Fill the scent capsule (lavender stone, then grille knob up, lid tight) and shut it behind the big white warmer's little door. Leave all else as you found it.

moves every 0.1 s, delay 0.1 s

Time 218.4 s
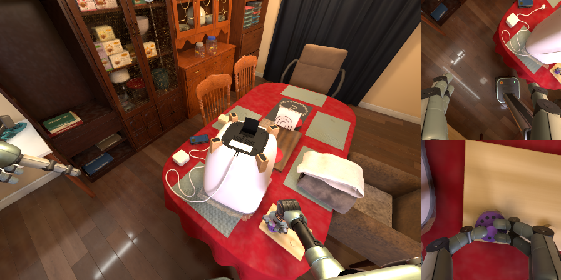C545 R582723319501600501586500449009t500486629i512512630m488512630e582628248 L400582307504597525600495503126t500575645i512426647m488426647e362546224

R501491501502501500500t500507496
R502481503505500499500m500493497
R503471503508500498500t500506497i500494497
R504461506512500497500
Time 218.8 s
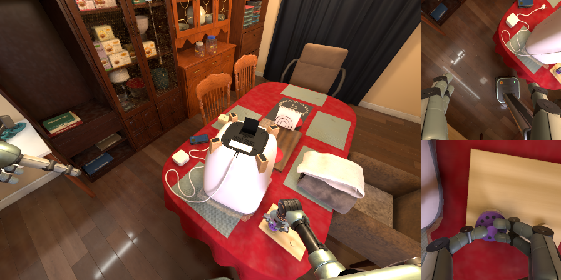C545 R583716320503600507586501449008t500486629i512512631m488512631e585627242 L400582306504597525600495503126t500575645i512426647m488426647e362546223

R504456509515500496500
R504451512517500495500
R504449513517500495500
R504449513516499495500
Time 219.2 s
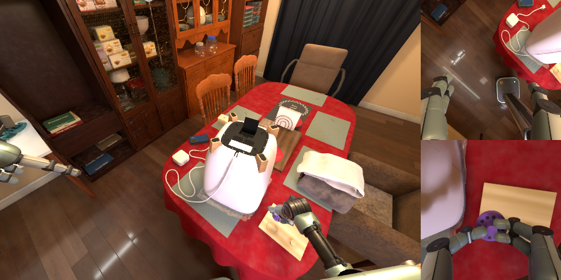C545 R584696326509595530587507450008t500486629i512512631m488512631e593623232 L400582306504597525600495503126t500575645i512426647m488426647e362546224

R504450514515499496500
R504448515513500497500
R504448515510500498500
R504449516506499498500
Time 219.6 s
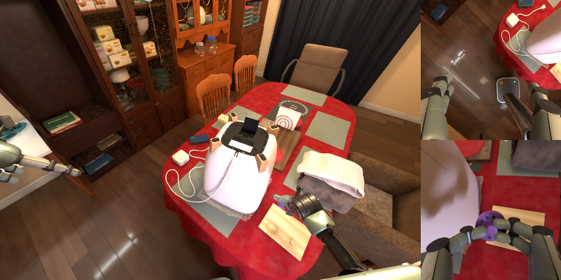C545 R586674332513587547587512453008t500486629i512512631m488512631e603618230 L400582306504597525600495503126t500575645i512426647m488426647e362546224

R503448517503499499500
R502449519
R501449519
R501451519500500501500
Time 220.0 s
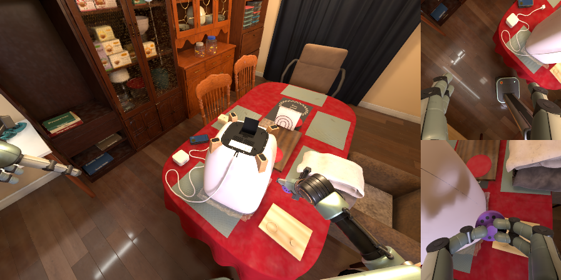C545 R586652340514586549588512454008t500486629i512512631m488512631e614610241 L400582306504597525600495503126t500575645i512426647m488426647e362546224

R500452520500499501500
R498452522500499501500
R496453524
R494453527501499501500
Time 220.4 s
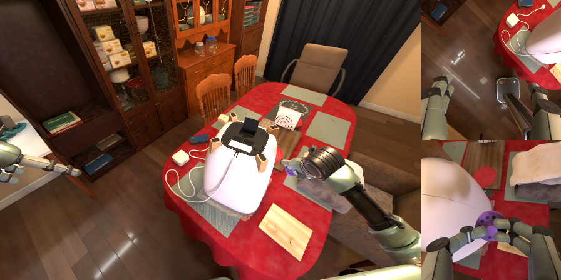C545 R586635348512586549588514455008t500486629i512512631m488512631e618606252 L400582306504597525600495503126t500575645i512426647m488426647e362546224

R490458529501499502500
R486462533501499503500
R481468536500499503500
R476479537499499503500
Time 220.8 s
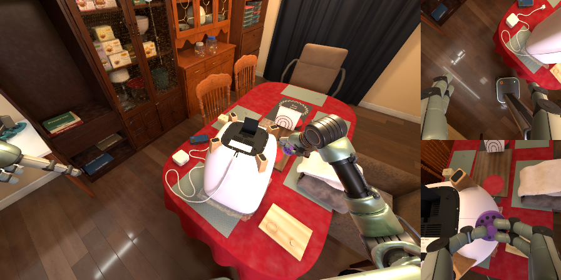C545 R580617364508586550588517456008t500486629i512512631m488512631e602612275 L400582306504597525600495503126t500575645i512426647m488426647e362546223

R471488538497499503500
R469496536494499503500
R468502533490499503500
R470508529487499502500
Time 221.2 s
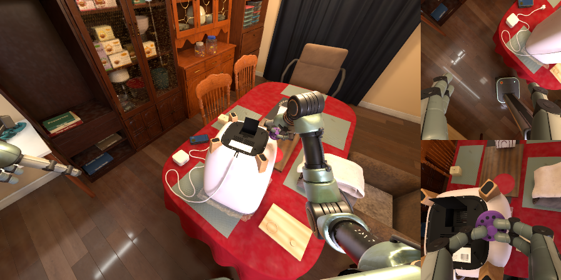C545 R567615379503591542588518456008t500486629i512512631m488512631e577611294 L400582306504597525600495503126t500575645i512426647m488426647e362546223

R471510526485500502500t500505498m500493496
R472510523484500501500
R473509521484500500500
R476508519486500499500
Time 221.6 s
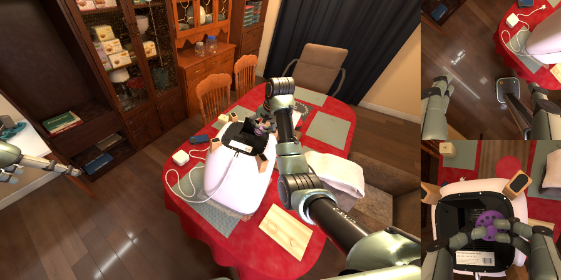C545 R555619389501598519588508453008t500486629i512512631m488512631e561599308 L400582306504597525600495503126t500575645i512426647m488426647e362546223

R479507515488500499500
R485505510491500500500
R492502505495500500500
R497500502498500500500
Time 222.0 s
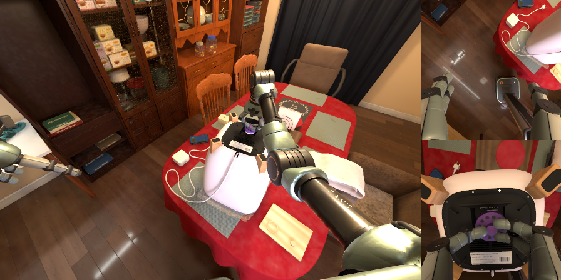C545 R548622394502600505588501453008t500486629i512512631m488512631e555588314 L400582306504597525600495503126t500575645i512426647m488426647e362546223

hold
hold
R502500498
hold
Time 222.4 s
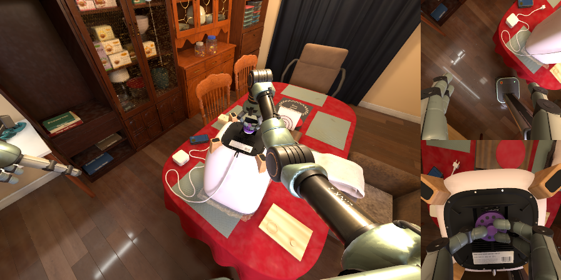C545 R547622395502600504588500453008t500486629i512512631m488512631e554585316 L400582306504597525600495503126t500575645i512426647m488426647e362546223

hold
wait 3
R502499498
hold
R502499498
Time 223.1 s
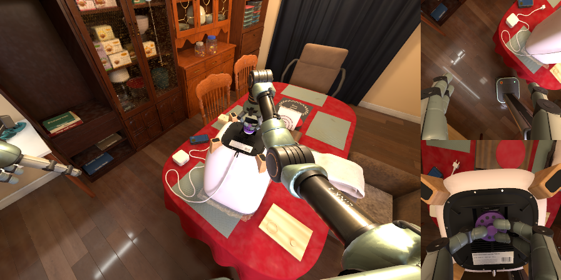C545 R547622395502600504588500453008t500486629i512512631m488512631e554586316 L400582306504597525600495503126t500575645i512426647m488426647e362546223

hold
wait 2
R501500498499500500500
R500501499498500499500
R499503499497500499500
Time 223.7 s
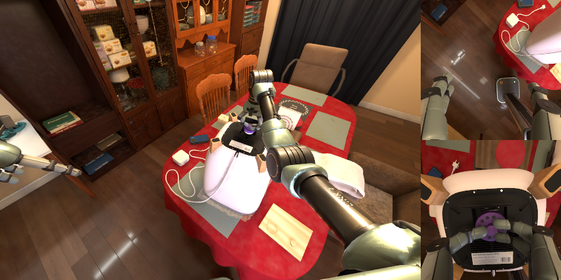C545 R548622394502600503588500453008t500486629i512512631m488512631e554585316 L400582306504597525600495503126t500575645i512426647m488426647e362546223

R499504499497500499500
R500505499
R501505499499500500500
R501505498
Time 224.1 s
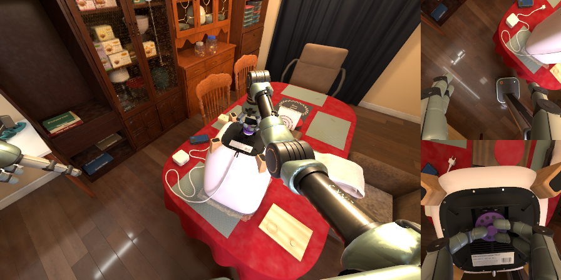C545 R547625395503600500588497453008t500486629i512512631m488512631e553582317 L400582306504597525600495503126t500575645i512426647m488426647e362546223

R501504498
R501505498
R501505498
R501505498
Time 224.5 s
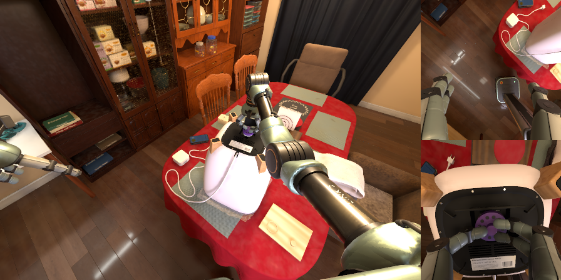C545 R547627395503600499588497453008t500486629i512512631m488512631e553583317 L400582306504597525600495503126t500575645i512426647m488426647e362546223

R501505499
R501505499
R501504498
R502504498
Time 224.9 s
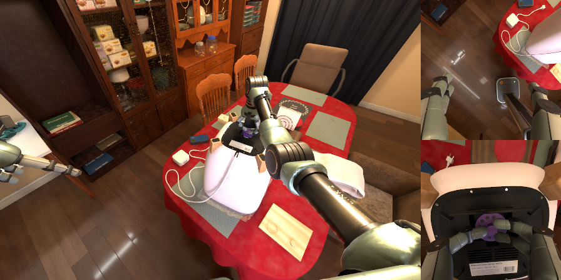C545 R547630395503600499588497453008t500486629i512512631m488512631e553584316 L400582306504597525600495503126t500575645i512426647m488426647e362546223

R502503499t500504498i500496497m500494496
Rt500501499i500498499m500498498
R501499498t500499500i500501500m500501500
R501499498t500498500i500502500m500502500
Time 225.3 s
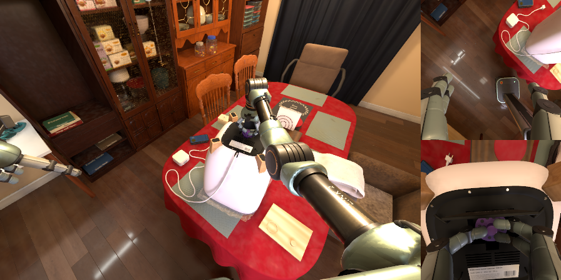C545 R547631395503600499588497453009t500486629i512512631m488512630e553584316 L400582306504597525600495503126t500575645i512426647m488426647e362546223

Rt500497500i500504500m500504500
Rt500497500
Rt500498500i500503500
hold
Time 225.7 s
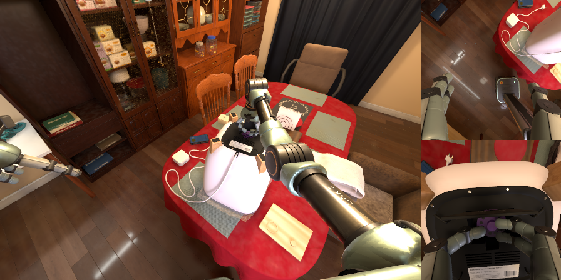C545 R547631395503600499588497453016t500482629i512515631m488516631e553584316 L400582306504597525600495503126t500575645i512426647m488426647e362546223

hold
hold
R501495498t500501500i500499500m500499500
R501490499501499500500m500499500
R501485501504498499500t500503499i500498499m500498499
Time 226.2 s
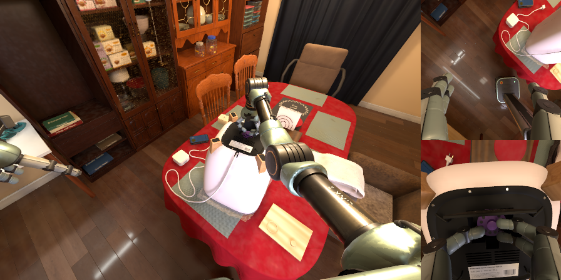C545 R547629395503600500588497453016t500483629i512516631m488516630e553584316 L400582306504597525600495503126t500575645i512426647m488426647e362546223

R501481503507497497500t500502500i500498500m500498500
R501479506511495496500t500502499i500498499m500498499
R501479508514493495500t500504499i500497499m500497499
R502479509515493495500t500501500i500499500m500499500
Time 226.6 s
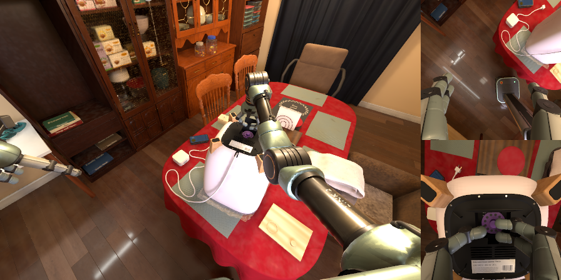C545 R547621398508598515591499459011t500486628i512514630m488513630e552588314 L400582306504597525600495503126t500575645i512426647m488426647e362546223

R502480510515493495500t500499501i500500501m500501501
R503481513515493495500i500501501m500501501
R505484515513494496500
R509492519509496497500
